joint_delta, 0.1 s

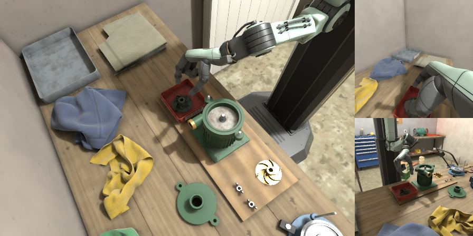R joints -8 -10 122 -36 -76 92, 545 -51 155, 55 10 -83, 24 -97 4, 28, tips 20 24 149, 19 88 150, 8 53 84, -14 48 77. Torso joints 771. Camera 740 350 756, -16 -45 -88, -87 48 -8

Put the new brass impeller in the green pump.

R440500560489434487502t500499500i500501500m499499506r500500501
